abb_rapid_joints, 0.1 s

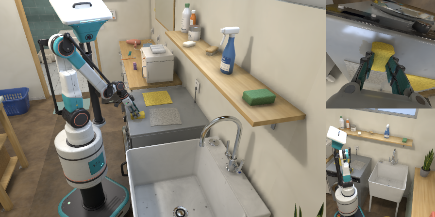R joints -77 2 149 -15 69 36, 180 380 886, 32 29 -90, -70 72 -1, 40. Torso joints 21. Camera 1068 -672 1786, -45 72 -53, 85 53 0
MoveAbsJ [-77.1,2.3,149.3,-15.1,69.2,35.6], vmax, fine, tool0;
g_MoveTo 40.2;
Set_torso [20.7];

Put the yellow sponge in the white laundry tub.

MoveAbsJ [-75.4,1.1,149.5,-13.5,68.6,33.6], vmax, fine, tool0;
g_MoveTo 37.3;
